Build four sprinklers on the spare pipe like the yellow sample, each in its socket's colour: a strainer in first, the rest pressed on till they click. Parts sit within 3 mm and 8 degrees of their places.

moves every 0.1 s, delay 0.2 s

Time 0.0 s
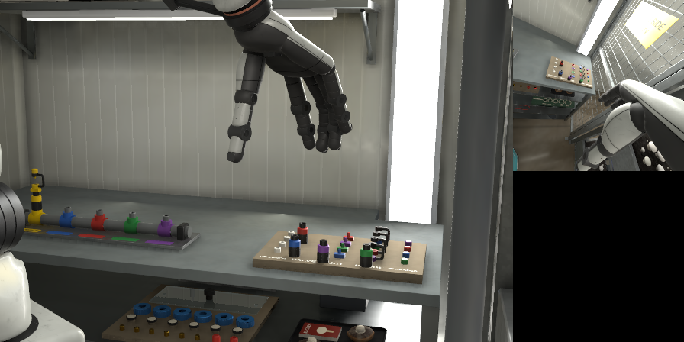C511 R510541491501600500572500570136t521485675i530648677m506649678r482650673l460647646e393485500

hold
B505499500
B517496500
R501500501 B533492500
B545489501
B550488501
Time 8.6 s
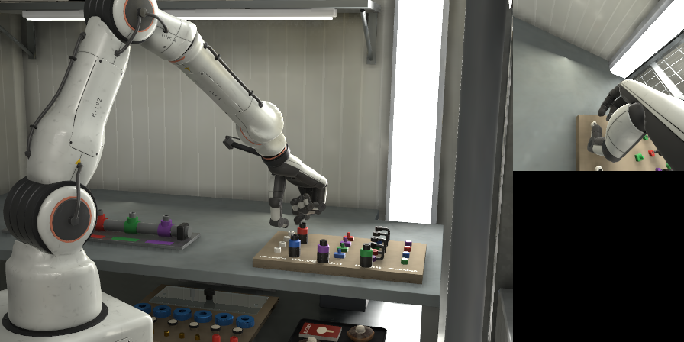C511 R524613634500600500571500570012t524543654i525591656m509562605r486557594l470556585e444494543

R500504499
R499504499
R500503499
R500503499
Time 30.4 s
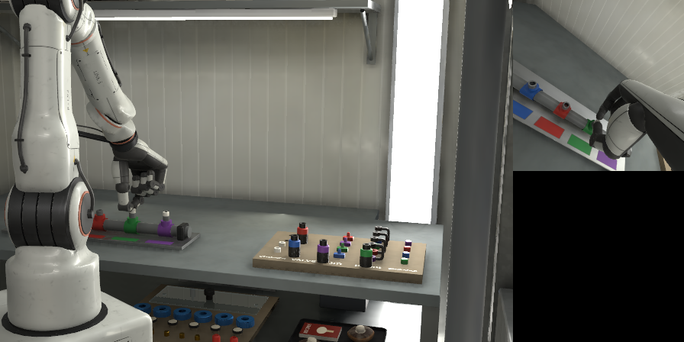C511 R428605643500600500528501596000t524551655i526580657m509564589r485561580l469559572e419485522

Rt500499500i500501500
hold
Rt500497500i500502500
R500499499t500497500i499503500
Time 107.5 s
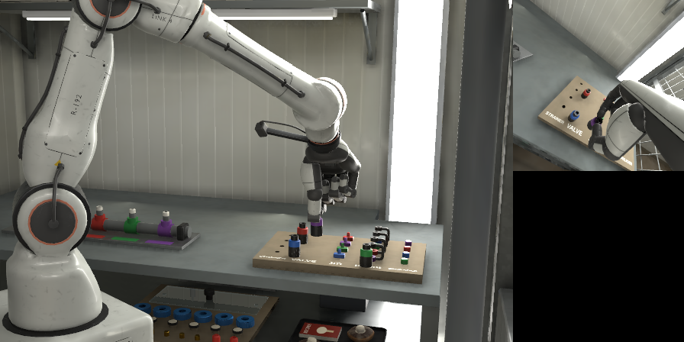C511 R531593589500600500527499596007t524547655i525585657m509564589r486561579l469560572e436487522

R446496530
R445499530
R446499530
R446499530500500501500
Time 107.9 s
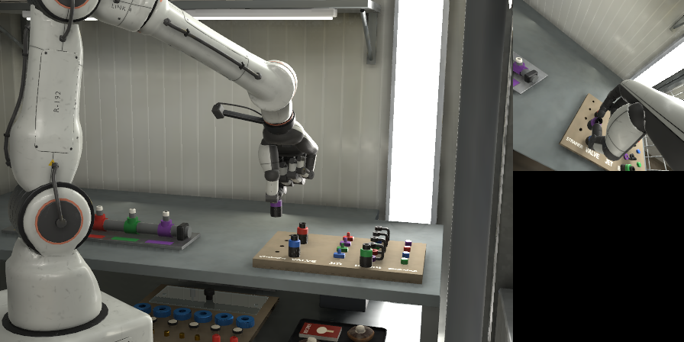C511 R508589603501600500527500596007t524547655i525585657m509564589r486561579l469560572e422485517

R446499530
R447499529
R447499529
R447500529
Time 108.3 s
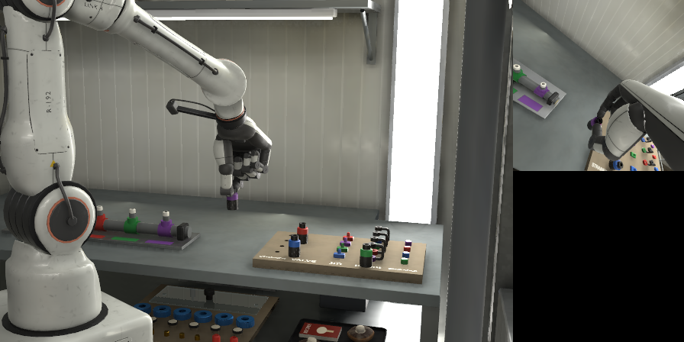C511 R484589616501600499528501596007t524547655i525585657m509564589r486561579l469560572e416485511

R448500529
R454502526501500501500
R461503522
R471504516
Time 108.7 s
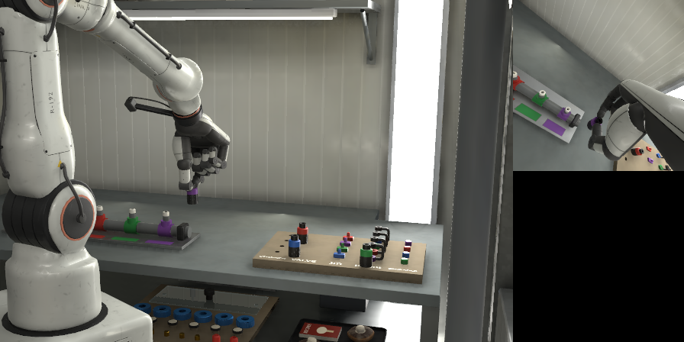C511 R461589629501600499527501596007t524547655i525585657m509564589r486561579l469560572e416485510

R482504511
R491502505
hold
hold
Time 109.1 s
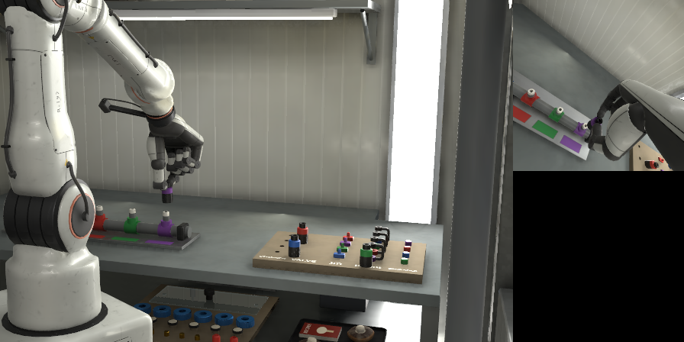C511 R450591636500600499528500596007t524547655i525585657m509564589r486561579l469560572e418485512

R501500499
hold
hold
hold
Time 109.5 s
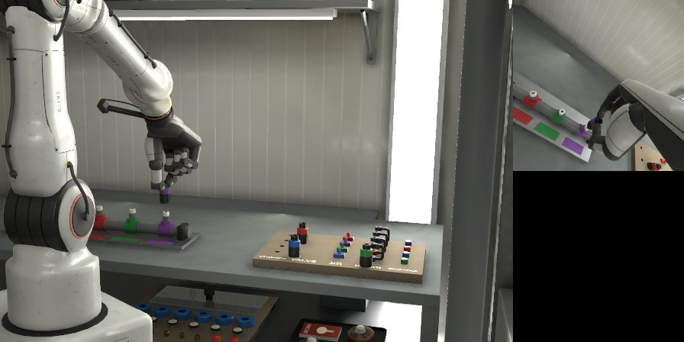C511 R449591636500600500528500596007t524547655i525585657m509564589r486561579l469560572e418485512

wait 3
R501501499
R501502499
R501503499
R501503499
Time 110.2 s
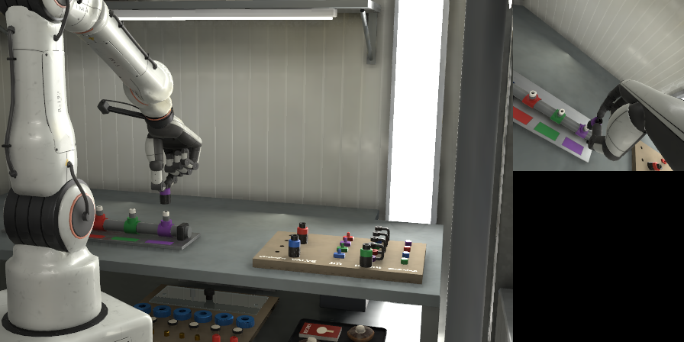C511 R450592636500600500528500596007t524547655i525585657m509564589r486561579l469560572e418485512

R501503499
R501503499
R501504499
R501504499
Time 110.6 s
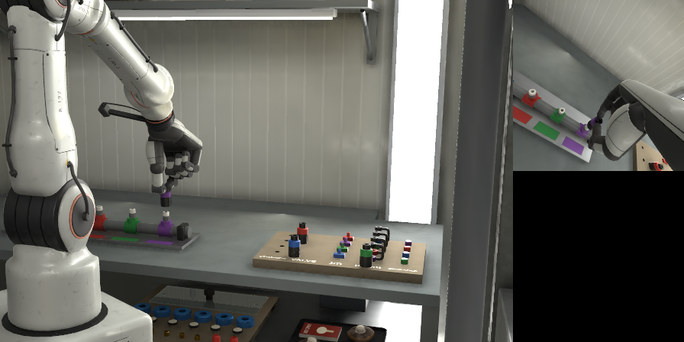C511 R450593636500600500527500596007t524547655i525585657m509564589r486561579l469560572e418485513

R500504499
R500504499
R500505499
R501505499
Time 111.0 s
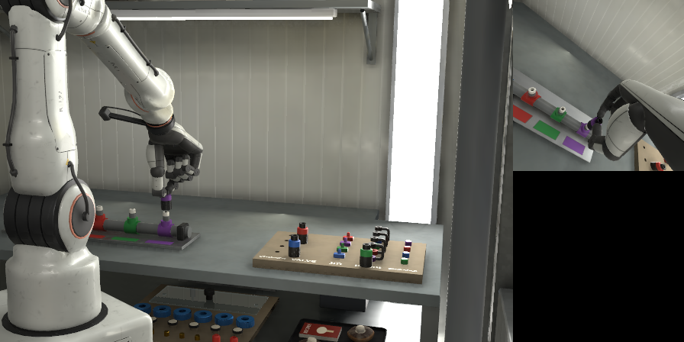C511 R450595636500600500527500596007t524547655i525585657m509564589r486561579l469560572e418485514

R501504499
R500504500
R500504499
R500503499
